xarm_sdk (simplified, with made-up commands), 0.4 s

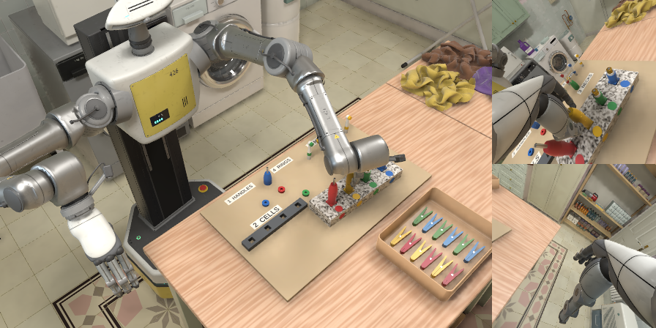R 553 -454 249, 0 0 -100, 98 -17 0, 104, tips 9 -10 133, 25 112 135, 7 113 135, -11 113 131. L 708 188 111, 1 0 -100, 82 -57 0, 19, tips 15 -26 134, 16 -76 135, 7 -47 79, -11 -44 70. Base. Camera 1128 -572 1076, -51 45 -73, 70 71 -6
right.set_servo_cartesian([552.7, -453.7, 249.4, -179.9, -0.2, 80.0])
right.set_gripper_position(850)
right.move_thumb(8.8, -10.0, 133.1)
right.move_index(24.9, 112.3, 134.9)
right.move_middle(6.5, 112.7, 135.3)
right.move_ring(-11.4, 113.1, 131.3)
left.set_servo_cartesian([707.8, 188.3, 110.8, 179.8, -0.3, 55.2])
left.set_gripper_position(155)
left.move_thumb(14.6, -26.2, 134.1)
left.move_index(16.1, -75.5, 135.2)
left.move_middle(7.1, -47.0, 78.8)
left.move_ring(-10.6, -43.5, 70.1)
base.move(0.0, 0.0, 0.0)

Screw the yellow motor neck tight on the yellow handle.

right.set_servo_cartesian([553.2, -453.8, 249.0, -179.8, -0.2, 80.0])
left.set_servo_cartesian([708.3, 186.9, 110.3, 179.7, 0.2, 54.6])
left.set_gripper_position(109)
left.move_thumb(15.6, -31.2, 134.1)
left.move_index(16.1, -71.5, 135.2)
left.move_middle(6.3, -47.2, 78.9)
left.move_ring(-10.6, -43.6, 70.9)
base.move(0.0, 0.1, 0.0)
